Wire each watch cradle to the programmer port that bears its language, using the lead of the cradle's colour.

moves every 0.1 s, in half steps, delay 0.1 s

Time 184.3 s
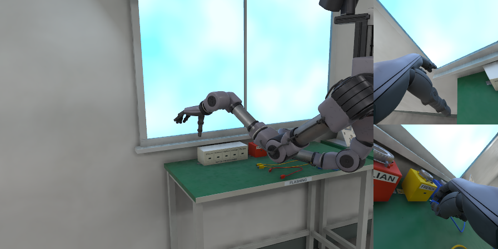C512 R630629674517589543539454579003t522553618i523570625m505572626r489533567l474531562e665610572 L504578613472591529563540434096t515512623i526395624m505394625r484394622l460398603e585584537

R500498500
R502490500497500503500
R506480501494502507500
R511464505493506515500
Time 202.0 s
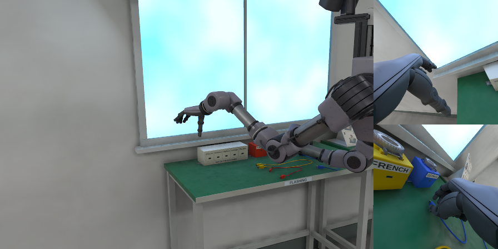C512 R651633674518595525556469577023t524543623i524584626m505579626r489533567l474531562e676612578 L504578613472591529563540434096t515512623i526395624m505394625r484394622l460398603e585584538

Rt498482502i500503499m500508499
Rt495490500
Rt493497499
Rt492504497
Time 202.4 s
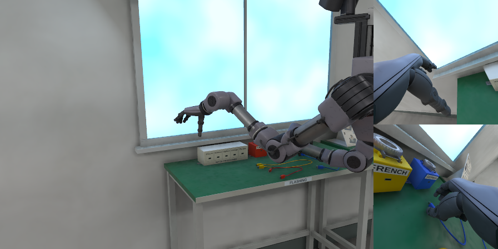C512 R651633674518595525556469577038t524537624i525591625m505590625r489533567l474531562e676612578 L504578614472591529563541434096t515512623i526395624m505394625r484394622l460398603e585584537

Rt494512495
hold
Rt502507497
R500498502t505503498
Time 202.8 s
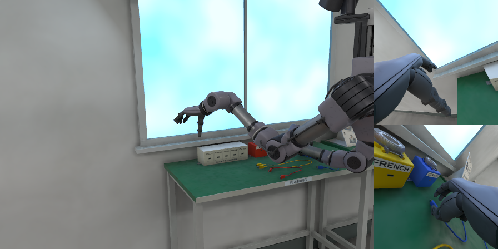C512 R651635673518595524556470577028t517547619i525591625m505590625r489533567l474531562e676612578 L504579613472591529563540434096t515512623i526395624m505394625r484394622l460398603e585584537

R500490502t505501499
R502480498t504500500i500500501
R510468492
R517460488
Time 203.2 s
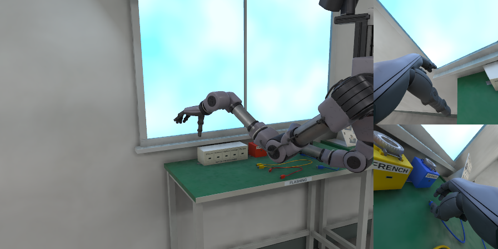C512 R651632673518595524556470577025t523550617i525591625m505590625r489533567l474531562e676612578 L504578613472591529563540434096t515512623i526395624m505394625r484394622l460398603e585584537

R520462486
R517472489
R510484492
hold
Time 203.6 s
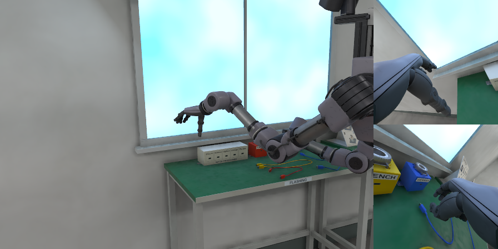C512 R655625671518595524556470577026t524550618i524591626m505590625r489533567l474531562e678613577 L504578613472591529563540434096t515512623i526395624m505394625r484394622l460398603e585584537

hold
hold
Rt500498501i500501500
Rt498486506i500504500m500488498
Rt495465509i501509500m500469484r500502500l500501500
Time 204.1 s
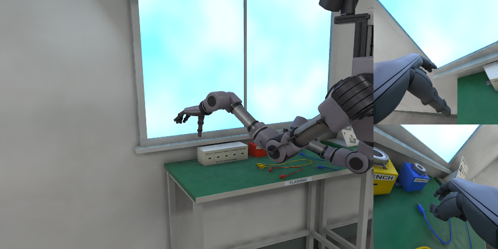C512 R655624670518595524556470577027t523549618i525591626m505590625r489533567l474531562e678613577 L504578613472591529563540434096t515512623i526395624m505394625r484394622l460398603e585584537

Rt493451506i501512499m500457461r500505499l499503499
Rt494454500i501509499m500468456r499506499l499505498
Rt496470496m500486469r500505500l499503500
Rm500497487r500503500l499503499
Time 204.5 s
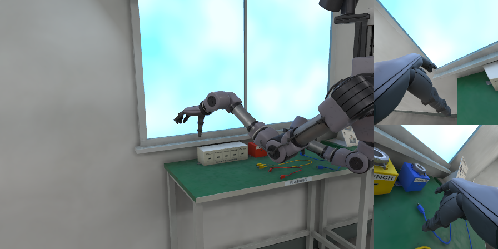C512 R655624670518595524556470577063t516497625i526604625m505545583r489538566l473535560e678613577 L504578613472591529563540434096t515512623i526395624m505394625r484394622l460398603e585584537

Rm500499495
hold
Rt500499500
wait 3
R504494499502500502500t500508502i500497501 L502510498498500500500
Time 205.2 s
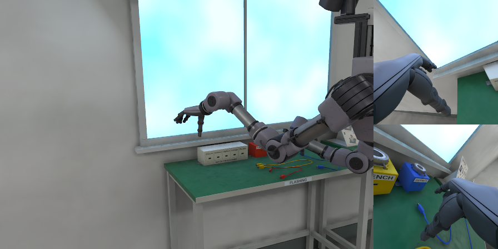C512 R655624670518595524556470577071t515488623i526605625m505543574r489540566l473538560e678613577 L504578613472591529563540434096t515512623i526395624m505394625r484394622l460398603e585584538

R511486496502500509500t500512501i500493501 L505524495497500497500
R521478490504502517500t500514501i499491501 L510548490495500495500
R529476488509502525500t500511497i499490500 L514566485494500492500
R537482484510504529500t500510492i499490497 L519584482490500490500
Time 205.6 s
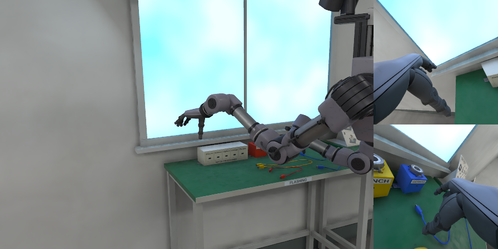C512 R657622670512596526558472576056t515499625i525597626m505543574r489540566l473538560e681613577 L505583612474592527564538433096t515512623i526395624m505394625r484394622l460398603e586586536

R541490483509504531500t500510488i499490493 L521590478488500489500
R539500484509502531500t500510487i500490489 L523588479488500489500
R532510487508502528500t500510491i500491487 L521574480490500491500
R523514489507502522500t500510496i500491491 L514554483493500494500
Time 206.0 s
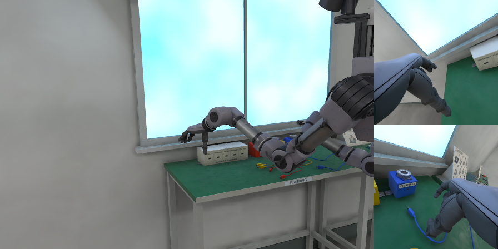C512 R664620667492594533565480573035t516513613i524583619m505543574r489540566l473538560e695616574 L509601608481596521566528430096t515512623i526395624m505394625r484394622l460398603e590592532

R514512493505502513500t500510498i499491495 L509534490497500497500
R505508495t500510500i499490499 L503514495498500498500
R500502500500500502500t500508500i499490500 L500506500
Rt500501500i500498499
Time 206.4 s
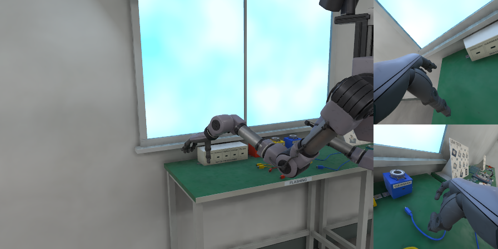C512 R667622665482592536568485572017t516525608i523571610m505543574r489540566l473538560e704616571 L512609605484597517567524429096t515512623i526395624m505394625r484394622l460398603e592595530

Rt501504497i500492496m500500498r500500498l500500498
Rt500494500i500497500m500501500r500500501l500500499
Rt500498500i500496501r500500501
R500496500t499501501i500500502m500500501r500500501l500500501 L500494500
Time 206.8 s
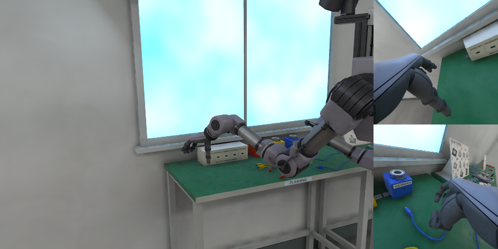C512 R667622665482592536568485572009t516529607i522562608m505543573r489540565l473538559e704616571 L512609605484597517567523429096t515512623i526395624m505394625r484394622l460398603e592595530

R500486500e500486498 L500484500e502486500
R500474500t500504499i500496498r500500499e500472498 L500474500e502472500
R500464500t501511495i499489494m500500497r500500497l500500498e500460498 L500464500e502460500
R500454500t500501500i500501500m500500499r500500501l500500501e500456500 L500456500e500456500
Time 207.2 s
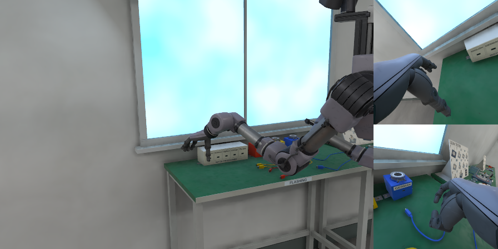C512 R667619665482592536568485572008t515530608i522562609m505544574r489540566l473538559e704614571 L512606605484597517567524429096t515512623i526395624m505394625r484394622l460398603e592592530

R500446500m500500501r500500501l500500501e499454504 L500446500e500452502
R500444500l500500501e497454503 L500444500e499452504
R500454502m500500501e500456502 L500452500e500456502
R500456500e500456500 L500456500e500456500
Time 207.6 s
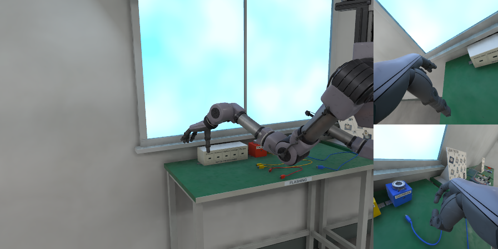C512 R667609665482592536568485572006t515532608i522562609m505543574r489540566l473538560e704604572 L512596605484597517567523429096t515512623i526395624m505394625r484394622l460398603e592583530

R500458500e500456498 L500458500e500456500
R500456500e500456498 L500456500e500456500
R500454500e500456500 L500454500e500454500
R500454500e500456500 L500454500e500456500
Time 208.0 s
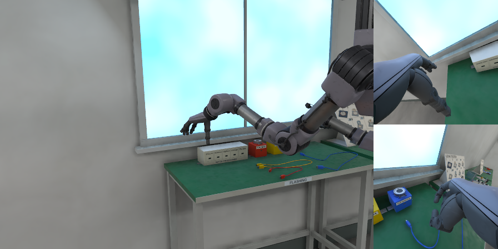C512 R667599665482592536568485572007t515531608i522562609m505543574r489540566l473538560e704595572 L512587605484597517567523429096t515512623i526395624m505394625r484394622l460398603e592574530

R500460500e500458498 L500460500e500458500
R500458500e500456498 L500458500e500456500
R500458500e500456498 L500460500e500458500
R500454500e500456500 L500454500e500456500
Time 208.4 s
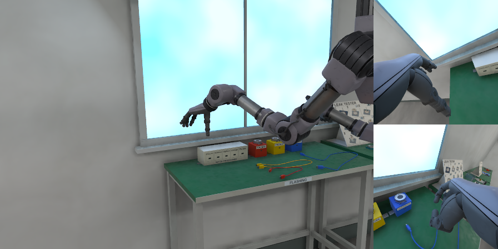C512 R667590665482592536568485572007t515531608i522562609m505543574r489540566l473538560e704586572 L512578605484597517567523429096t515512623i526395624m505394625r484394622l460398603e592564530

R500456500e500456498 L500456500e500456500
R500456500e500456500 L500456500e500456500
R500458500e500458500 L500458500e500458500
R500458500e500458500 L500458500e500458500
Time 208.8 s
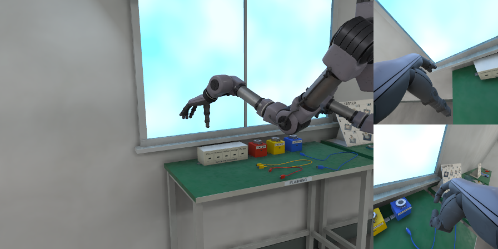C512 R667581665482592536568485572007t515531608i522562609m505543574r489540566l473538560e704577572 L512568605484597517567523429096t515512623i526395624m505394625r484394622l460398603e592555530

R500462500e500458498 L500462500e502458500
R500468500e501458494 L500468500e503460497
R500480500e501468494 L500480500e503470497
R500492500 L500492500
